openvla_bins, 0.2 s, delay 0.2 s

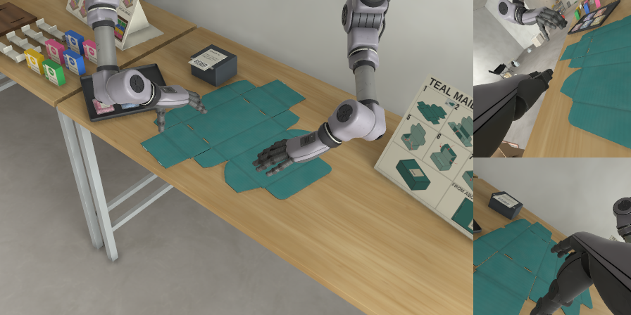R -159 -112 1534, 17 64 75, 77 -56 31, 96, tips 15 -12 123, 26 105 124, 5 106 125, -16 106 122, -40 102 103. L 153 32 1439, -7 74 67, 100 10 0, 30, tips 55 -104 74, 30 -143 97, 5 -153 102, -20 -145 97, -44 -121 87. Base. Camera 1915, 0 -74 -67

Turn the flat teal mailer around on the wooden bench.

128 128 128 128 128 128 255 128 128 128 128 128 128 128 128 128 128 128 128 128 128 128 128 128 128 128 128 128 79 128 128 128 128 128 128 128 128 128 128 128 128 128 127 128 114 139 103
